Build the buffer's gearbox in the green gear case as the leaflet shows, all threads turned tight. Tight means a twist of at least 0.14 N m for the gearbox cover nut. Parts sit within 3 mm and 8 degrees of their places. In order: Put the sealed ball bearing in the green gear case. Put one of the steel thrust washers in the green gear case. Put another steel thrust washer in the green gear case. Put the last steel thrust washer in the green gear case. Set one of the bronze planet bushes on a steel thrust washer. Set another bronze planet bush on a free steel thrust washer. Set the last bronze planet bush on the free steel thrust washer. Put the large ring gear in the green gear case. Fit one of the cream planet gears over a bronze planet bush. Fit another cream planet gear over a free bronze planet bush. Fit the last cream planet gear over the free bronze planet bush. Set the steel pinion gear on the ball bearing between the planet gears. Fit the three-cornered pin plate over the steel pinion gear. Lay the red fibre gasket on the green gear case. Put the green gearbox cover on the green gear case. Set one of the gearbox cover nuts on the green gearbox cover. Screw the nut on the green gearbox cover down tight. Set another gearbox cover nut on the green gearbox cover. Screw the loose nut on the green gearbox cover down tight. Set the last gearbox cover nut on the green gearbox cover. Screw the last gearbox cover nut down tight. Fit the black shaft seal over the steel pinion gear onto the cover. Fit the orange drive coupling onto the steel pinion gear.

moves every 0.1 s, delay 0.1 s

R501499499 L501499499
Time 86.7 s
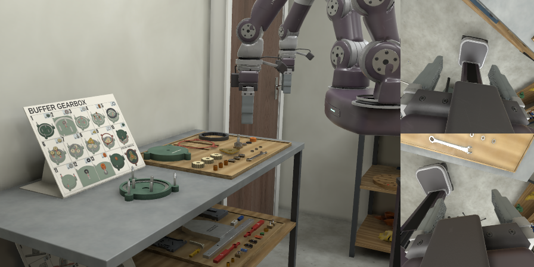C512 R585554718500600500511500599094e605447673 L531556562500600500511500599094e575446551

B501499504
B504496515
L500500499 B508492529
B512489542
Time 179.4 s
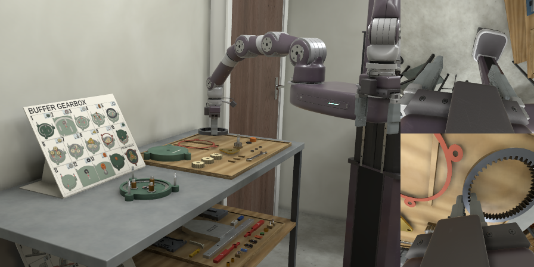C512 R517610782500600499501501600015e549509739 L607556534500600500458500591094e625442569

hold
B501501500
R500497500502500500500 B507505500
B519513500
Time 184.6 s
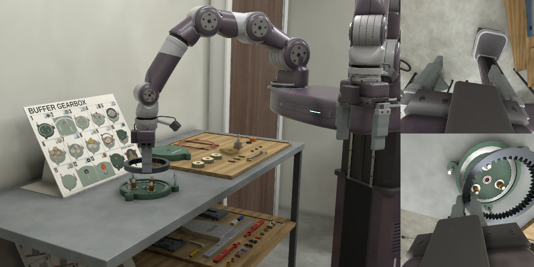C512 R459601591500600501494499600015e502490607 L584556495500600500458500591094e601441530

hold
hold
R501497501
hold
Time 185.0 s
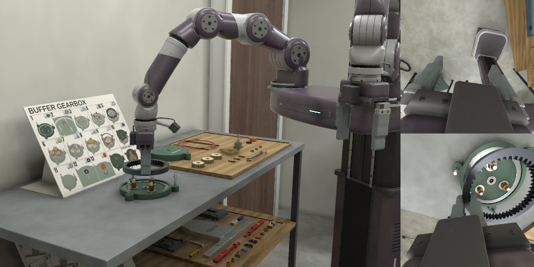C512 R459601590499600500494500600015e502491607 L584556495500600500458500591094e601441530

hold
R501496501
hold
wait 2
R501510502502500500500
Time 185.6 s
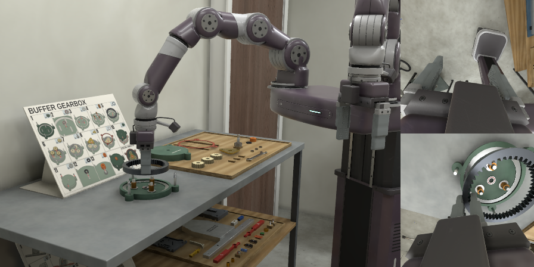C512 R459601590499600500494500600015e502491607 L584556495500600500458500591094e601441530

R501523502
R501526502
R501522501
R501514501
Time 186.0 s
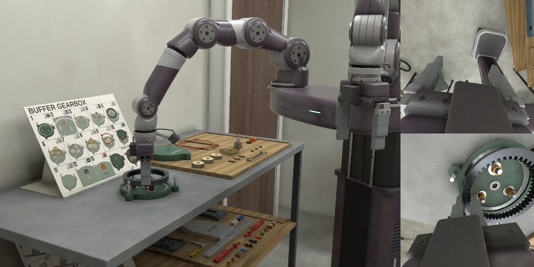C512 R459611590500600501494499600015e500498606 L583556495500600500458500591094e601441530

R502505501
R501500501
R501500501
R501499501
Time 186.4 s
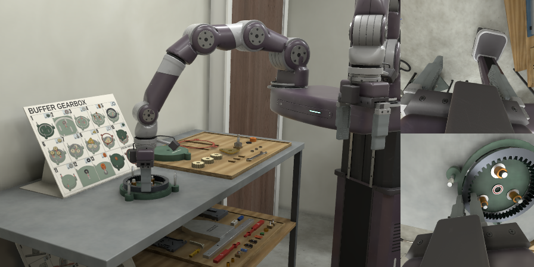C512 R459615590500600501494499600015e499503606 L584556495500600500458500591094e601441530

R501499501
R501501501
R501502501501500501500
R501502501
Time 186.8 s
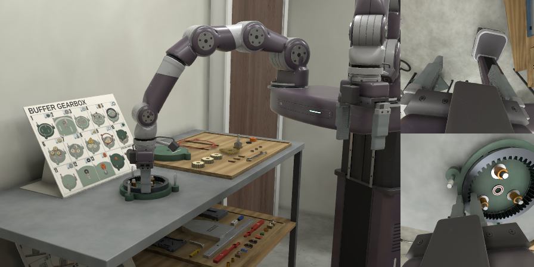C512 R459616590500600502494498600015e499504606 L584556495500600500458500591094e601441530

hold
hold
R503499501500500502500
R503498502499500503500
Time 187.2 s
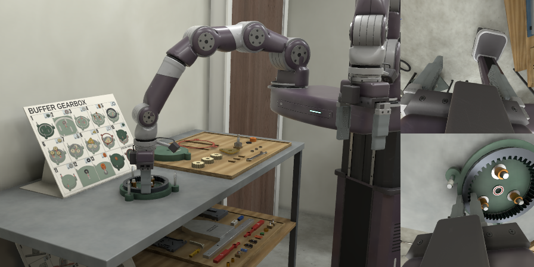C512 R459616590499600503493497600015e499504605 L584556495500600500458500591094e601441530

R502498502
R500498503
R499498501
R499498499501500501500
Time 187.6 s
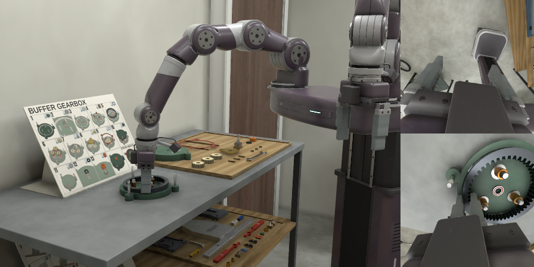C512 R459616590497600501494499600015e499503606 L584556495500600501458500591094e601441530

R501498499
R503498500
R504498501
R503497503
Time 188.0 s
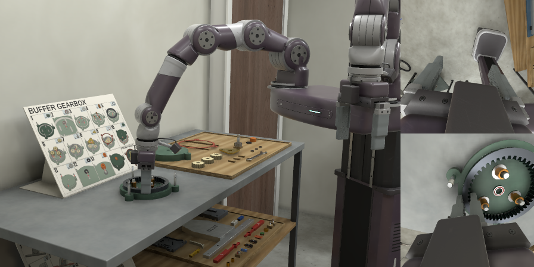C512 R459616590496600501493498600015e500503605 L583556495500600500458500591094e601441530

R501497503
R500497502
R500497500
hold
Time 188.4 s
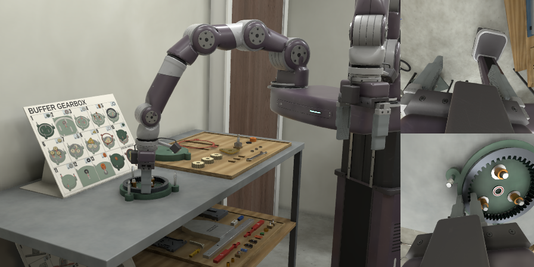C512 R459616590496600501494498600015e500503606 L584556495500600500458500591094e601441530

R501498500
R502498500
R502499501
hold
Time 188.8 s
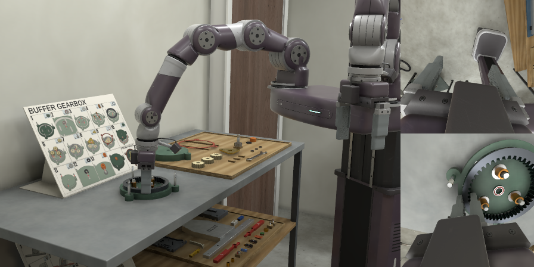C512 R459616590496600501494498600015e500503605 L584556495500600500458500591094e601441530

R501499501
R501499501
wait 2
R501493501501500500500
R501489501501500501500
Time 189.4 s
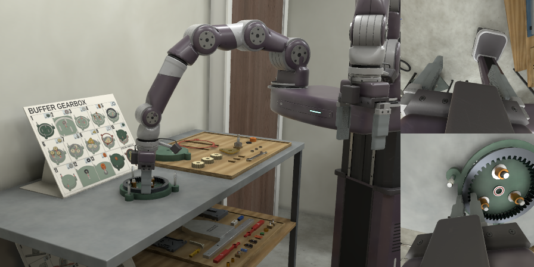C512 R459616590496600502493498600015e500503605 L584556495500600500458500591094e601441530

R501489501
R501494501501500501500
hold
hold
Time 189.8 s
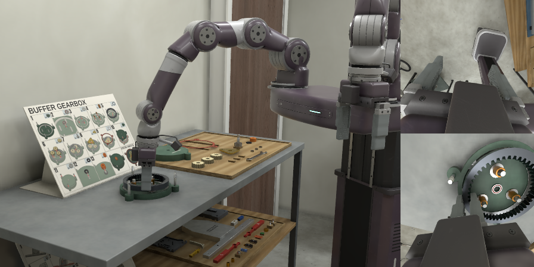C512 R459614590495600501494498600015e500500606 L584556495500600500458500591094e601441531

hold
R501497501
hold
R501499501
R501500501
hold
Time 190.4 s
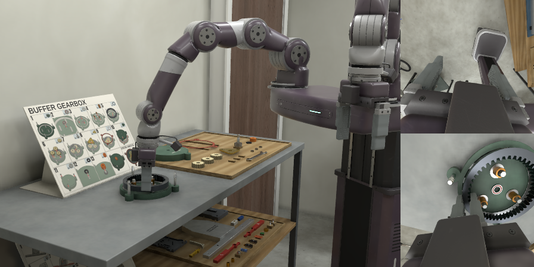C512 R459614590495600501494498600015e500501606 L584556495500600500458500591094e601441530

R501499501
R501499501
R501500500
R501500500
